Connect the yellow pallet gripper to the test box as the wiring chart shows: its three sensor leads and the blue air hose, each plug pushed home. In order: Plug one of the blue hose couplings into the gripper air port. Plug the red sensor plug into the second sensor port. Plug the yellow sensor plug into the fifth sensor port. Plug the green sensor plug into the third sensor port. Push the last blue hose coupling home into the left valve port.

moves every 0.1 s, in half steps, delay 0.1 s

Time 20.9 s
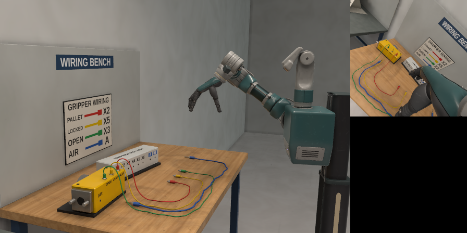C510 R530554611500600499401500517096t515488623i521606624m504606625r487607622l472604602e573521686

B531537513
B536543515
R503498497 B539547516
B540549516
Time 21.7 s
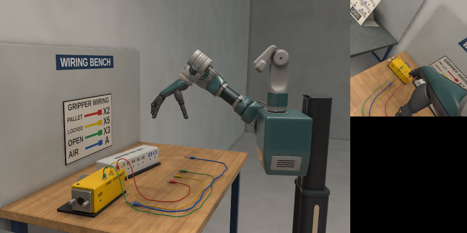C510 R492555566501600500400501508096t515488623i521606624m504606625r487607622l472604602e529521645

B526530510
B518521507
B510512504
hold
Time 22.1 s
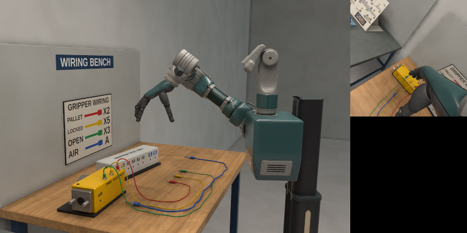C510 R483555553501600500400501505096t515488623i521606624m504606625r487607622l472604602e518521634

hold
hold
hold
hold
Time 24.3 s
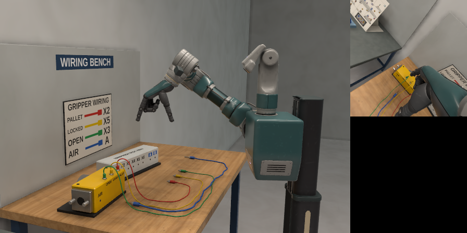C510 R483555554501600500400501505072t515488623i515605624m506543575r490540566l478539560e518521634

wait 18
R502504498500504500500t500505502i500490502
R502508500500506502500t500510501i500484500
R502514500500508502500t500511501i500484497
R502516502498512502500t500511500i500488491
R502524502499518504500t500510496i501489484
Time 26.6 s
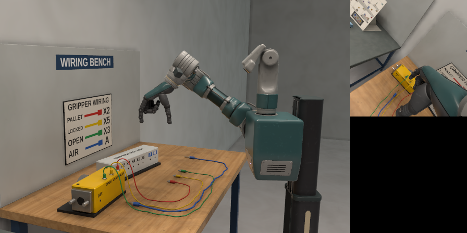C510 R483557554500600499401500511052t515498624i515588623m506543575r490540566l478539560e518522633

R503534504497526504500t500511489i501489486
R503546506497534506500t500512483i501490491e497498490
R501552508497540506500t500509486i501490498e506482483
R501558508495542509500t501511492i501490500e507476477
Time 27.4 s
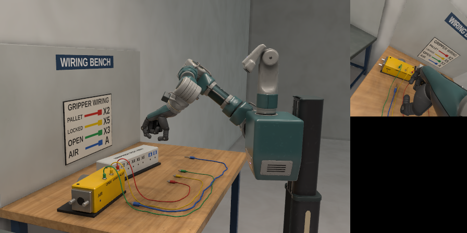C510 R482579558488599496422493562015t517525607i517567608m506543574r490540566l478539560e518517623

R501562510495546509500t500498500i500499500m500501500r500501500l501500500e486502455
R503562510495548509500t501502500e478518459
R501562510495548509500t501502500i500501501m500500501
R501562508495546509500t501511496i502490495m500500497r500500498l500500498
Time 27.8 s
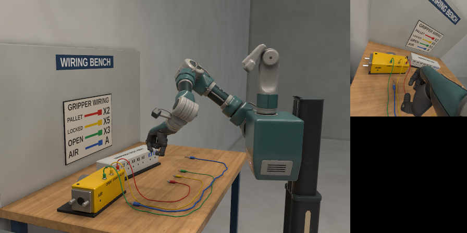C510 R482595562479598499453491588012t517527606i518564607m506544574r490541566l479539559e514519614

R501562508495546507500t500501500i500501500m500499500r500499500l499500500
R501564508495546507500t500499502m500500501l500500501
R501564508495546509500r500500501l500500501
R501562508495546509500
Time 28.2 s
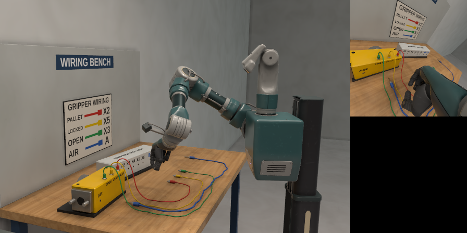C510 R482607564474597503482493598009t517530606i518564607m506543574r490540566l478539559e508528608

R501562510495546509500t500499500
R501560510495546509500
R501558508495544509500
R497554508495538507500
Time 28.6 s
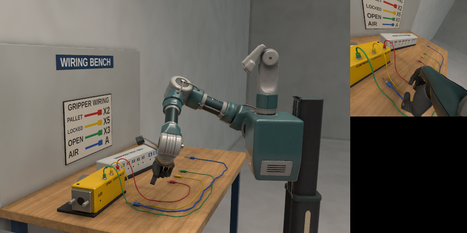C510 R482622567470595510522497598011t518528606i518565607m506544574r490540566l478539559e503538604

R489548510497530506500e484546502
R477540511497522504500e487542506
R467534512498514502500
R461530513
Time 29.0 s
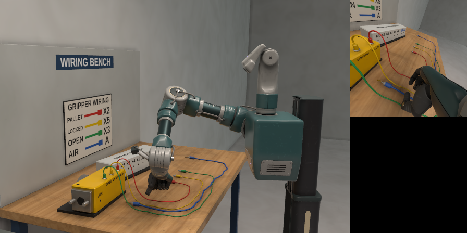C510 R478631569469594513538500593011t518528606i518565607m506544574r490540566l478539559e501546605

R459526514500502500500
R455524514
R455524514
R463520511
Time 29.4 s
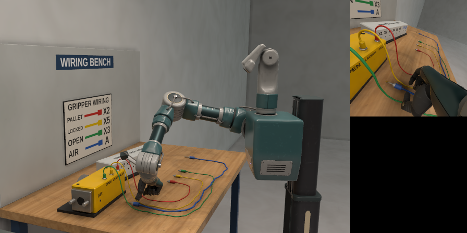C510 R467637573469594514540499592011t518528606i518565607m506544574r490540566l478539559e499552605

R473514508
R486506504
hold
hold
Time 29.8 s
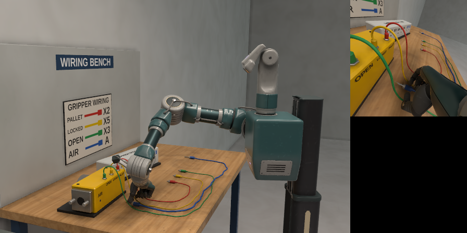C510 R463639574469594514540499592011t518528606i518565607m506544574r490540566l478539559e499553605

hold
hold
hold
R504498497
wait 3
R500502498
R496504501
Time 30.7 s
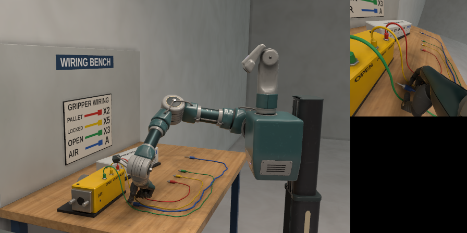C510 R463639574469594514540500592011t518528606i518565607m506544574r490540566l478539559e499553604

R494506501498500502500
R494506501
R494506501
R494506501
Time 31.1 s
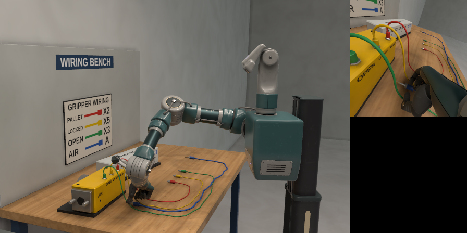C510 R461641574468594513540501592011t518528606i518565607m506544574r490540566l478539559e499554605

R494506503
R494506503
R494508503
R496508503
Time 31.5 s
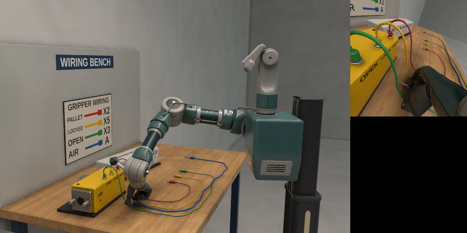C510 R460642575468594513540501592011t518528606i518565607m506544574r490540566l478539559e499556604

R501506504
R505506505e499510510
R505508507e497518510
R505510505i499501501e500514512
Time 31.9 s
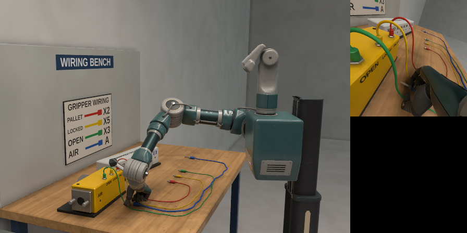C510 R460644576468594513539501592010t518528606i518564606m506544574r490540566l478539559e499558606

R502498498i499502502e499500496
R499496494i499503503
Ri499503503
hold
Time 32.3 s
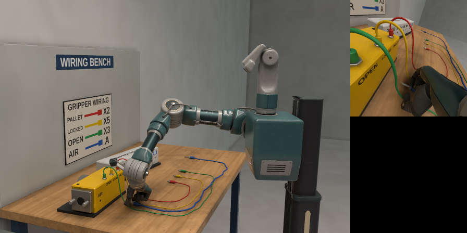C510 R459644576468594513540501592011t518528606i518565607m506544574r490540566l478539559e499557606

R502502500
Ri499502502
hold
R506502497i499503502
R511500494
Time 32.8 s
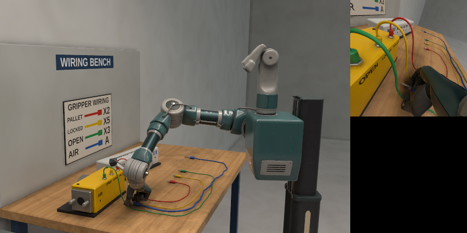C510 R460643576468594513540500592011t518528606i517565608m506544574r490540566l478539559e499557606

R515500492
R517502492
R515502494
R513502494t500503500i500498500
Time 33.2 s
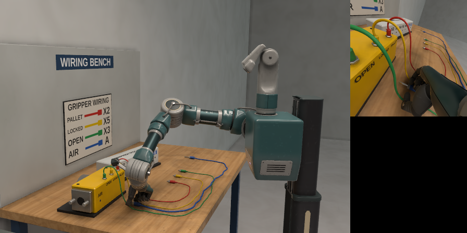C510 R462643575468594513539501592011t518528606i517566608m506544574r490540566l478539559e499556606

Rt500505500i501495500
Ri501494500
Ri501495500
Ri500495500
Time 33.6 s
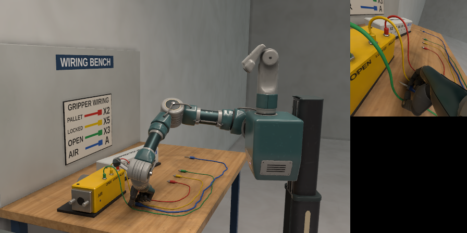C510 R463643575468594513540501592004t518533606i518560608m506544574r490540566l478539559e499557606

Rt500501500i500495500
Rt500502500i500495500
Rt500503500i501495500
Rt500503500i501496500
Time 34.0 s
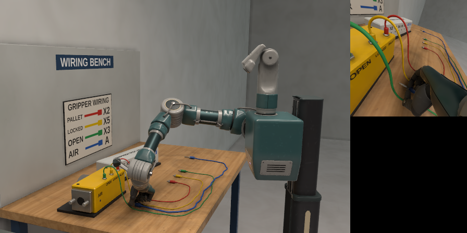C510 R463643575468594513540501592000t518535606i519555608m506544574r490540566l478539559e499557606

Rt500503500i500496500
Rt500503500i500498500
Rt500503500
Rt500504500
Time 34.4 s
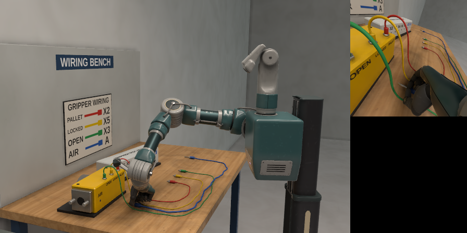C510 R463643575468594513540501592000t518538607i519551607m506544574r490540566l478539559e499557606

Rt500505499
Rt500503498i500497499
Rm500500497r500500498l501500498
Rr500500497
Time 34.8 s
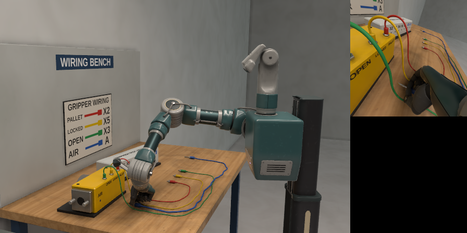C510 R463643575468594513540501592000t517540606i519551608m506543574r490540566l479539559e499557606

Rm500500497r500500497l501500497
Rm500500498r500500498
R502494498t501499500i500502500m500500499l500500499
R504490497t500493500i499509500m500500502r500500502l500500502
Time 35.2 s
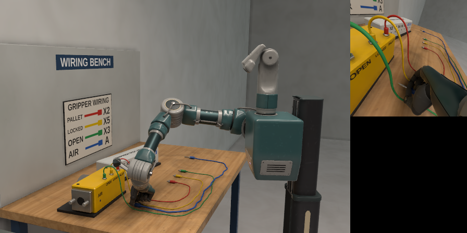C510 R463643575468594513540501592000t517539606i519551608m506544570r490540563l479539556e499556606

R511488494502502500500t500490501i498514500
R519490489502504498500t500490501
R524492485m500500502r500500502l500500502
R526496484t500498499
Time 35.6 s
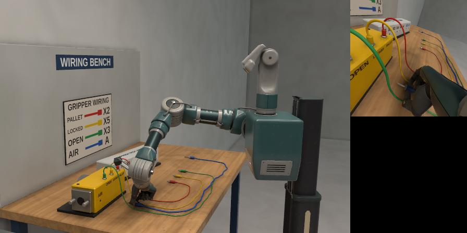C510 R466641574469594514541500591009t517530607i518564608m506544573r490540565l479539558e499555605

R523498489i500501500
R517500492
hold
R504500497
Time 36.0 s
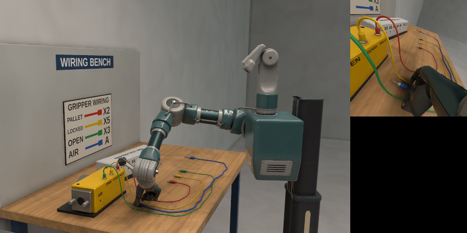C510 R470641571469594514541500591011t517529606i518565608m506544574r490540566l479539560e499555604

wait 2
R504500499t500502500
R506504501t501507498i501493497m500500499r500500499l500500499
R506508501500500502500t500502500i500498500m500500501r500501500l501500500
R506510501t501504498i501495498m500500499r500500499l500500499
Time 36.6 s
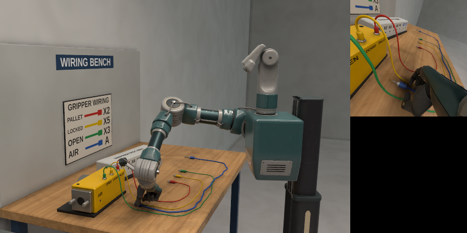C510 R470642572469594514541500591004t518533605i518562606m506543574r490540566l479539559e499556605

R508510501t501513494i502488494m500500497r500500498l500500498
R506510501t500499500i500498500m499500500r499500500l500500501
R504510499t500506498i501493498m500500499r500500499l500500499
R504510499t499492504i499507504m500500502r500500502l500500501
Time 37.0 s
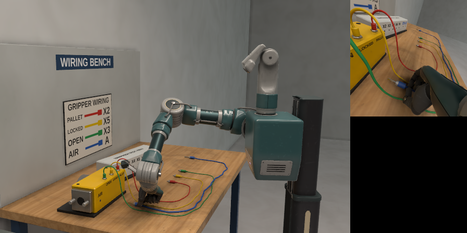C510 R471644572469594514541500591000t518538603i519556604m506543573r490540565l478539559e499557605

R504510499i499505503
R504508499m500500502r500500501
R502508498i499503502
R502498498i499503502
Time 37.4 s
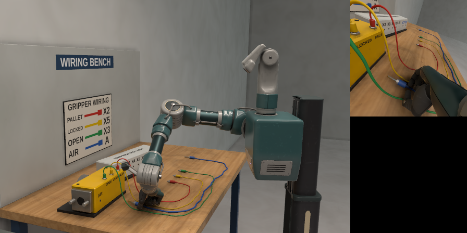C510 R472646572469594514541500591004t518533606i518560607m506543574r490540566l478539559e498558604

hold
hold
hold
hold
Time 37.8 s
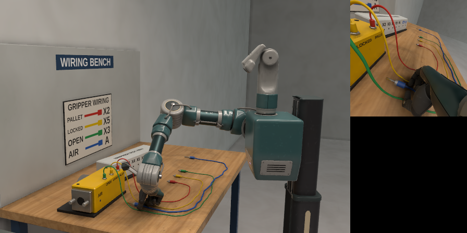C510 R472646572469594514541500591005t518532606i518562608m506543574r490540566l478539559e498558605

hold
R502498500t500496501i500503500
R500498502
R497498504t500497500
R493498505
R489498506
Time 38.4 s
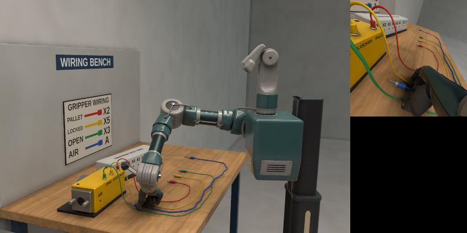C510 R471645573469594514541500591010t517529606i518565608m506543574r490540566l478539559e499557605

R485498508
R485500508
R487500506t500503500i500497499
Rt500505500i500495499
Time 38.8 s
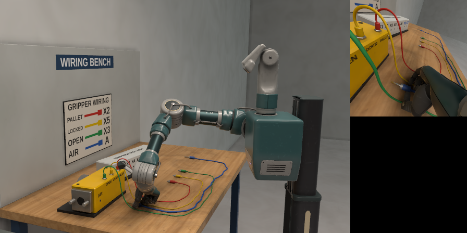C510 R467645575469594514541500591010t518529606i518565608m506543574r490540566l478539559e499558606

Ri500495500
Ri501495500
Ri501495500
Rt500497500i500499500
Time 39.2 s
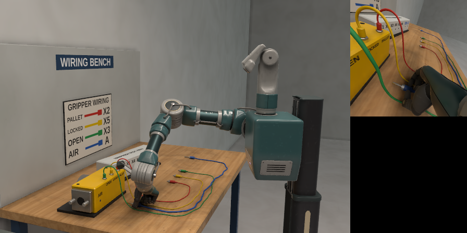C510 R467645575469594514541500591003t518533607i518560608m506543574r490540566l478539559e499558606

Rt501508495i502491494m500500498r500500498l501500499
Rt502519489i503483488m500500497r500500497l501500497
Rt503527483i505476482m500500497
Rm500500497r500500497
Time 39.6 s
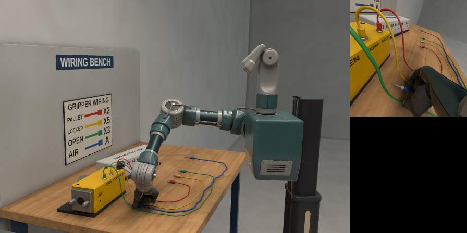C510 R467645575469594514541500591003t518532607i520558607m506543572r490540563l479539557e499558606

Rt503527481m500500497r500500497l501501498
Rt504528479i505477483m500500497l501501498
Ri505478485m500500497r500500497l501501498
Rt503529476i504479486m500500497l500500498
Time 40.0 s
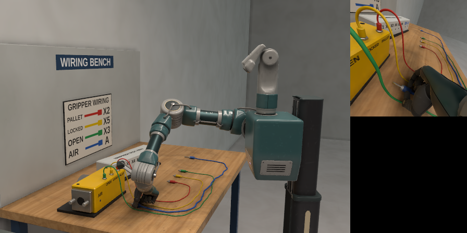C510 R467645575469594514541500591003t519531610i519555605m506543568r490540560l479540554e499558606

Rt503529476i504480488m500500497r500501497l500500498
R499500496
R499500492m500500497r500501498l500501498
R496500488t502523484i503485492m500500499
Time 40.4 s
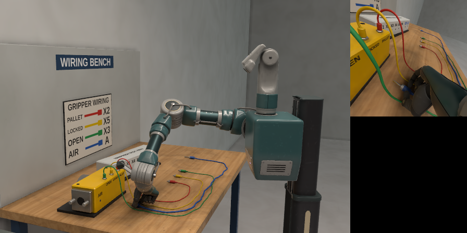C510 R467645575469594514541500591003t519532610i519556606m506543565r490541558l479540552e499558606

R499500490t500507496i501495498m500500501r500500501l500500501
Rt500499500i500500499
R502500498t499498500i500501500
Rt500497500i500502499
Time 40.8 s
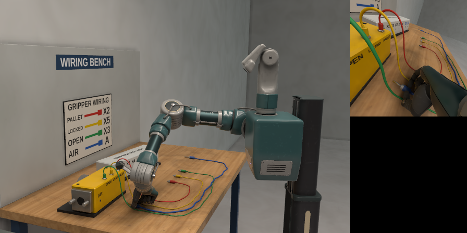C510 R466645574469594514541500591005t519530610i519557606m506543566r490541559l479540553e498558605

Rt500497500i500502500
Rt500495499i499507500m500500502r500499501l500499501
Rt499498498i499506501m500500505r500499503l500500502
Rt499500497i499505501m500500506r500498503l500500502
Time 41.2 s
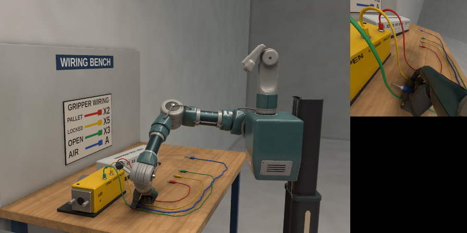C510 R466645574469594514541500591012t519526609i518562606m506543568r491540560l478540554e498558605

Rm500500505r500500502l500500502
Rt499502499m500500504r500500502
R500502498r500500502l500500502
R499504496
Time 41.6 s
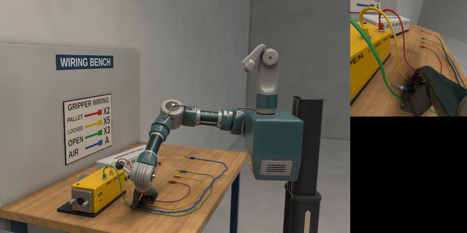C510 R466646573469594514541500591010t518528607i518564607m506543574r491539563l478540557e498558605

R501504496i500501501r500500502l500500502
R502504498r499501503l501499503
hold
Rl500500501
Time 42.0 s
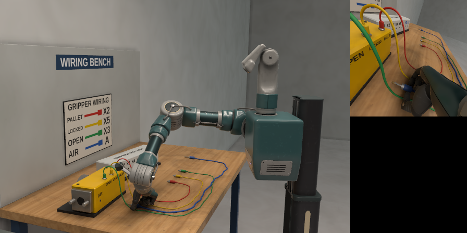C510 R466646573469594514541500591010t518528607i518565608m506543574r490540566l479539560e498559604

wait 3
R500502500l501499500
R498504500
R500506498
R502506498
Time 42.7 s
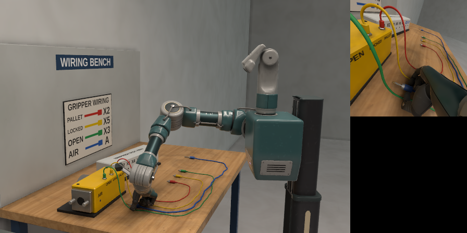C510 R465647573469594514541500591010t517529607i518565608m506543574r490540566l479539560e498559604

R502508500
R502500498i499500500
hold
R502500500
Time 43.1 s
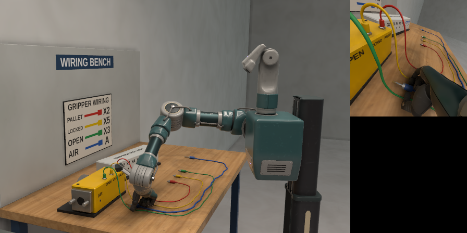C510 R465647573468594514541500591010t518529606i518565608m506543574r490540566l479539560e498560604

R502500500
hold
Ri500499499
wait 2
Rt500501500i500499500
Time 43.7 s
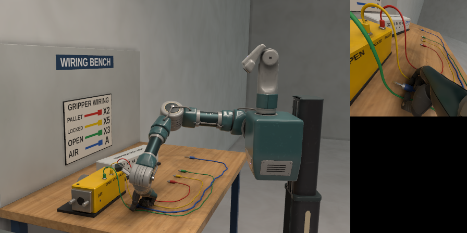C510 R465647573469594514541500591010t517529606i518565607m506543574r490540566l479539560e498559604

R502498500500502500500t500505500i500496501
hold
Ri501495500
Ri501495500
Rt500499499i500498499
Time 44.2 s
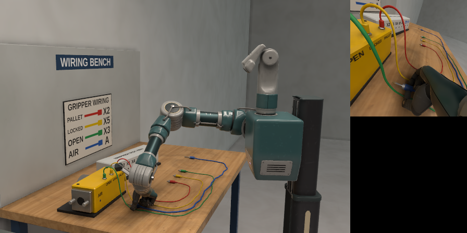C510 R465647573469594514542500591004t518533607i518561608m506543574r490540566l479539560e498559604

Rt501510494i502488493m500500498r500501498l500501499
Rt502521488i504480486m500500497r500500497l501500497
R502500498t503526484i505476483m500500497
Ri505477484m500500497r500500497l501500497
